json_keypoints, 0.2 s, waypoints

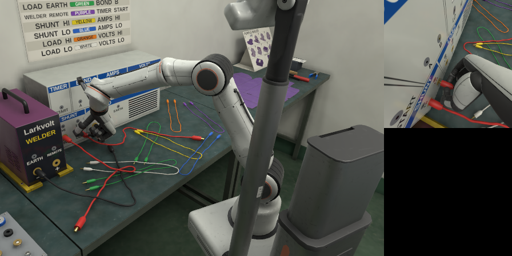R 646 432 44, 26 58 -77, 42 -79 -45, 6, tips 25 45 155, 26 80 157, 9 65 88, -14 62 79, -32 60 71. Base. Camera -485 591 717, 75 -44 -49, -47 -88 8
{"arm": {"points": [615.5, 361.7, 136.4, 640.9, 442.0, 50.0, 652.1, 421.3, 38.0], "thumb": [24.7, 44.7, 154.6], "index": [25.7, 80.0, 157.0], "middle": [9.2, 64.8, 88.3], "ring": [-14.4, 61.8, 78.6], "little": [-31.5, 59.9, 71.4]}, "base": [0.0, 0.0, 0.000]}

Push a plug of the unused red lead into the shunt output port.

{"arm": {"points": [615.9, 361.2, 136.6, 643.2, 439.3, 49.0, 651.6, 423.6, 40.0], "thumb": [27.7, 57.0, 150.1], "index": [28.3, 67.4, 150.3], "middle": [9.2, 64.8, 88.4], "ring": [-14.6, 61.9, 78.2], "little": [-30.9, 59.9, 71.0]}, "base": [0.0, -0.6, 0.000]}
